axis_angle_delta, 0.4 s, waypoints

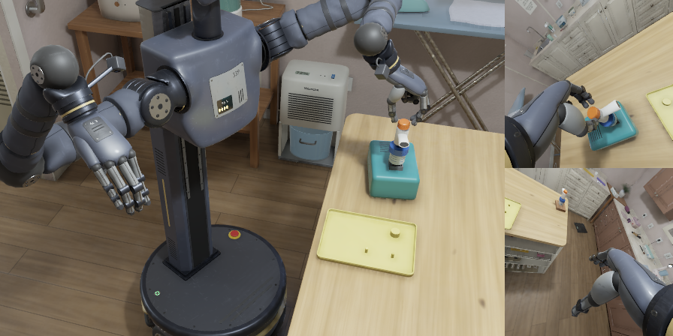R 355 -497 350, 0 0 -100, 100 0 0, 96, tips 15 -12 123, 21 106 124, 4 106 125, -13 107 122, -28 104 102. L 524 192 226, 0 0 -100, -78 -62 0, 29, tips 15 -25 124, 24 -69 125, 6 -69 125, -10 -40 65, -21 -39 58. Base. Camera 1016 -874 966, -53 57 -62, 73 68 -1

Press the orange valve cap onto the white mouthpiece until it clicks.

right position: 0.0 0.0 0.0
left position: -0.1 0.1 0.8; rotation: -0.11 -0.17 0.98 0.5; gripper: 1.2; thumb: 0.0 -0.9 0.0; index: 0.0 1.1 0.0; middle: 0.0 1.1 0.0; ring: 0.0 0.0 0.1; little: 0.0 0.0 0.0
base: 0.0 0.0 0.0
